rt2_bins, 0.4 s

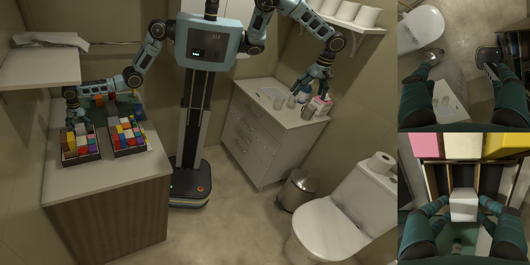R 262 -639 68, 0 -1 -100, 45 -90 1, 50, tips 18 -33 131, 19 33 131, -19 33 131, -19 -33 131. L 326 464 461, 0 0 -100, 0 -100 0, 112, tips 19 66 131, 19 -66 131, -19 -66 131, -19 66 131. Base. Camera 1164 -81 863, -77 8 -64, 0 99 13

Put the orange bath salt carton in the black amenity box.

0 116 128 153 128 128 128 122 128 127 128 128 129 128 128 129 128 128 128 128 128 128 128 128 128 128 0 128 128 128 128 128 128 128 128 128 128 128 128 128 128 128
